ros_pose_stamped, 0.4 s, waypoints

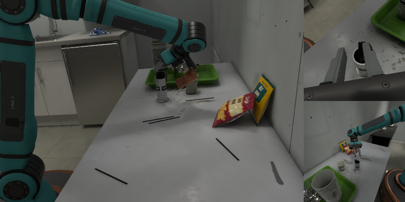R 417 497 163, -77 31 -56, 34 94 5, 28. Camera 857 -414 431, -44 81 -38, 89 44 -11
pose: {position: {x: 0.4168, y: 0.4967, z: 0.1632}, orientation: {x: -0.142, y: -0.872, z: -0.101, w: 0.458}}
gripper: {position: 0.0284}

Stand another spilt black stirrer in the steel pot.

pose: {position: {x: 0.4152, y: 0.4453, z: 0.1808}, orientation: {x: -0.036, y: -0.937, z: -0.088, w: 0.336}}
